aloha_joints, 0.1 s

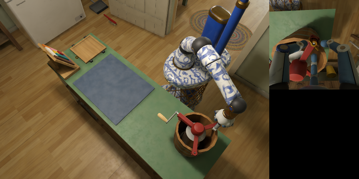R joints -50 37 33 76 -20 73 11, 246 500 275, 0 0 -100, 32 95 0, 41, tips 0 -28 146, 24 14 146, -25 14 146. Torso joints 577. Base. Camera 795 578 1333, -23 -43 -87, -84 54 -4
[-0.865, 0.645, 0.568, 1.319, -0.344, 1.277, 0.200, 0.29, 0.000, -0.028, 0.146, 0.024, 0.014, 0.146, -0.025, 0.014, 0.146, 0.577, 0.000, 0.000, 0.000]

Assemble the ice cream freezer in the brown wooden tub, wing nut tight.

[-0.865, 0.647, 0.568, 1.315, -0.343, 1.281, 0.200, 0.25, 0.000, -0.026, 0.146, 0.022, 0.012, 0.146, -0.022, 0.013, 0.146, 0.577, 0.000, 0.000, 0.000]
